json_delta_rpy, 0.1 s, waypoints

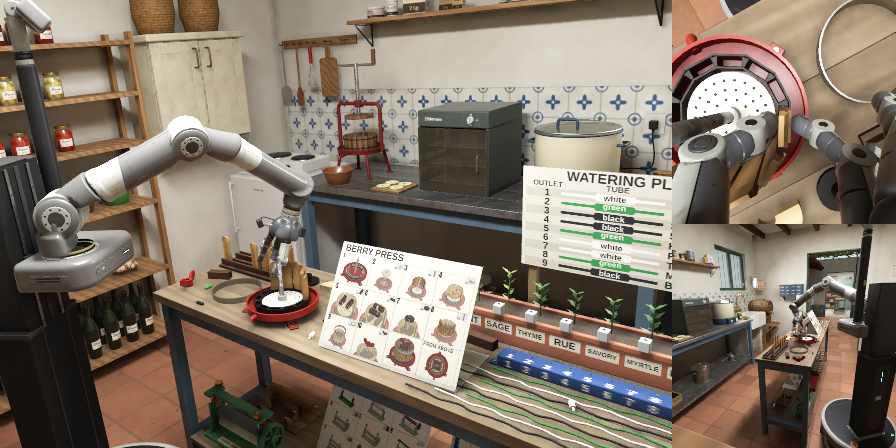R 532 332 122, -34 -16 -93, -44 90 0, 11, tips 0 -17 176, 30 95 176, 0 16 178, -30 102 174. Base. Camera 1025 -1343 799, -16 94 -30, 99 14 -8

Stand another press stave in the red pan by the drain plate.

{"arm": {"position": {"x": -0.3, "y": -0.1, "z": 0.2}, "rotation": {"roll": -0.1, "pitch": 0.0, "yaw": 0.0}, "grip": 0.14, "thumb": {"thumb_x": 0.0, "thumb_y": -6.1, "thumb_z": 0.0}, "index": {"index_x": 0.0, "index_y": 13.0, "index_z": -6.5}, "middle": {"middle_x": 0.0, "middle_y": 5.7, "middle_z": 0.0}, "ring": {"ring_x": 0.0, "ring_y": 10.0, "ring_z": -6.5}}}
